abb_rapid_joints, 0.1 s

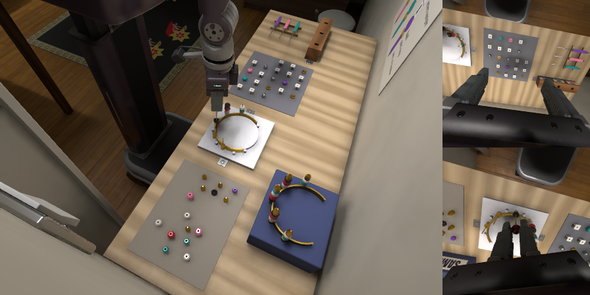R joints -10 11 79 83 -2 7 -14, 313 -147 883, 0 -1 -100, -44 90 0, 16. L joints -10 21 6 132 1 21 9, 345 137 1062, 0 0 -100, 0 100 0, 94. Torso joints 828. Base. Camera 518 -566 1398, -22 49 -84, 90 44 3
T_ROB_R: MoveAbsJ [-9.6,11.4,79.1,82.9,-2.4,6.7,-14.0], vmax, fine, tool0;
T_ROB_R: g_MoveTo 16.5;
T_ROB_L: MoveAbsJ [-10.2,21.2,5.6,132.3,0.7,21.0,9.4], vmax, fine, tool0;
T_ROB_L: g_MoveTo 94.0;
Set_torso [828.4];
Set_base [0.0,0.0,0.0];

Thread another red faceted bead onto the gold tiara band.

T_ROB_R: MoveAbsJ [-9.5,12.4,79.4,82.2,-2.5,6.1,-14.0], vmax, fine, tool0;
T_ROB_R: g_MoveTo 9.6;
T_ROB_L: MoveAbsJ [-10.2,21.1,5.6,132.3,0.7,21.0,9.4], vmax, fine, tool0;
Set_base [0.0,-0.2,0.0];
